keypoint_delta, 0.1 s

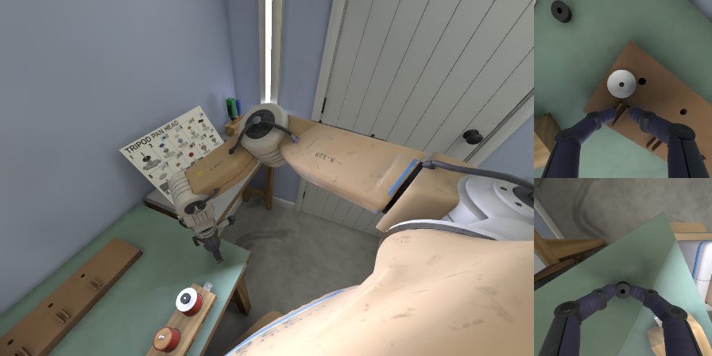R -165 582 256, 0 100 0, 56 0 -83, 16, tips 0 -16 146, 0 16 146. L -603 561 -50, 0 100 0, -25 0 97, 16, tips 0 16 144, 0 -16 144. Base. Camera 611, 0 69 73, 100 0 0

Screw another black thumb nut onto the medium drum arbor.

R500463499509501489492501513t500508496i500487495 L508470502502500493499500505t500496500i500504500
